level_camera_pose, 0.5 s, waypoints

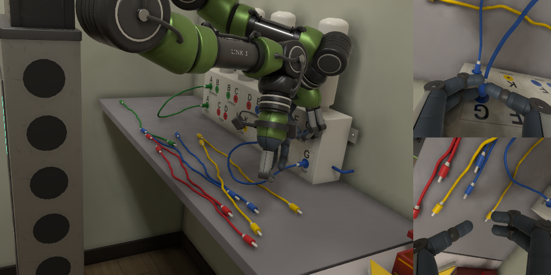R 170 343 764, 18 96 22, 37 -27 89, 26, tips 0 -22 129, 12 21 131, -12 21 131. L 268 321 961, 11 99 7, -56 0 83, 4, tips 0 13 128, 12 -5 132, -12 -11 131. Base. Camera 436, 3 34 94, 100 -9 0
R542586441518596522537473589026t500500500i500500500m500500500 L567580490511599507444500583004t500500500i500500500m500500500 B500500500

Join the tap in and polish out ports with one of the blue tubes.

R542586441518596522536473589026t500499500i500501499 L566581490510599507444500583000t500490495i500510493m500509495
